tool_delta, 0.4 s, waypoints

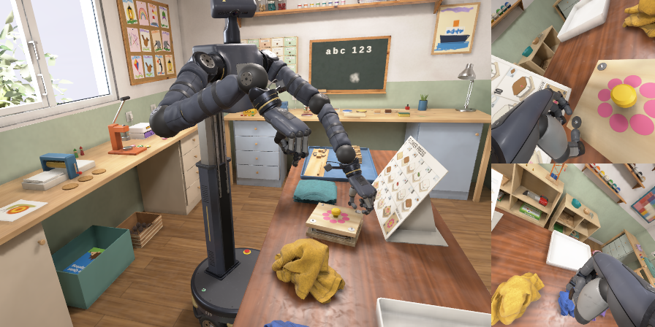R 107 254 708, 0 100 0, 81 0 -59, 0, tips 21 44 80, 17 48 125, 6 43 74, -10 40 66, -22 39 60. L 398 577 1018, 0 100 1, -44 -1 90, 16, tips 17 -25 106, 17 -69 107, 7 -43 74, -10 -42 63, -22 -40 57. Base. Camera 629, -2 34 94, 100 5 0

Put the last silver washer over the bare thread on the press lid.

R500500500t500500500i500500500m500500500r500499501l500500500 L499502456500501499502t500502500i500499500m500500500r500501502l500500501 B500500500
